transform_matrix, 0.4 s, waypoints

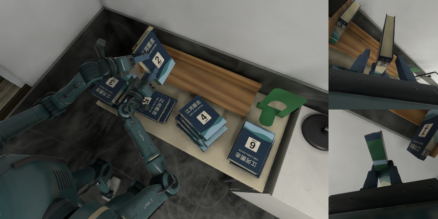R 613 -48 1020, 100 1 -3, -2 82 -58, 24. L 610 -3 1085, 85 -29 -45, 2 -82 57, 62. Base. Camera 262 -346 1695, 30 23 -92, 48 -88 -7
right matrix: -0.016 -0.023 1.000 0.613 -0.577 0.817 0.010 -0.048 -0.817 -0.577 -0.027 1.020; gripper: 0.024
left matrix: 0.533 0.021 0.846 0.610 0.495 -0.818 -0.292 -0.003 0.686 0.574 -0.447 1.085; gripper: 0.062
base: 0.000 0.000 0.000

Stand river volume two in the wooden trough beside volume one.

right matrix: -0.009 -0.019 1.000 0.613 -0.576 0.818 0.010 -0.048 -0.818 -0.575 -0.018 1.022; gripper: 0.000
left matrix: 0.533 0.021 0.846 0.610 0.496 -0.818 -0.292 -0.002 0.686 0.575 -0.446 1.086; gripper: 0.012
